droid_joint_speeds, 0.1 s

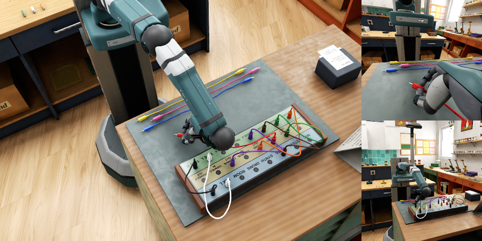R joints -13 81 43 106 -129, 543 73 31, -25 -53 -81, -90 43 -1, 2, tips 18 34 106, 18 57 108, 6 45 63. Torso joints 705. Base. Camera 1245 -135 1147, -56 16 -81, 38 92 -7

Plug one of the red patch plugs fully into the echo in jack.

[-0.01, -0.79, 0.81, -0.43, 0.26, 1.00, 0.000, 0.000, 0.000, 0.000, 0.000, 0.000, 0.000, 0.000, 0.000, 0.000, 0.000, 0.000, 0.00]
